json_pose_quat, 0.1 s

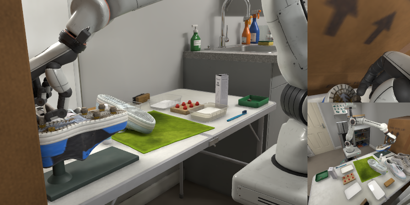R 499 529 859, 2 1 -100, 65 76 3, 2, tips 24 48 154, 26 82 156, 9 62 95, -14 58 85, -30 58 76. Base. Camera -164 844 1072, 66 -71 -24, -73 -68 -3
{"arm": {"position": [0.499, 0.529, 0.859], "rotation": [0.009, 0.345, 0.938, 0.011], "gripper": 0.002, "thumb": [0.024, 0.048, 0.154], "index": [0.026, 0.082, 0.156], "middle": [0.009, 0.062, 0.095], "ring": [-0.014, 0.058, 0.085], "little": [-0.030, 0.058, 0.076]}, "base": [0.000, 0.000, 0.000]}

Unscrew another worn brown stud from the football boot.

{"arm": {"position": [0.499, 0.529, 0.857], "rotation": [0.003, 0.249, 0.968, 0.015], "gripper": 0.000, "thumb": [0.024, 0.051, 0.153], "index": [0.027, 0.078, 0.155], "middle": [0.009, 0.062, 0.096], "ring": [-0.015, 0.059, 0.085], "little": [-0.030, 0.057, 0.077]}}
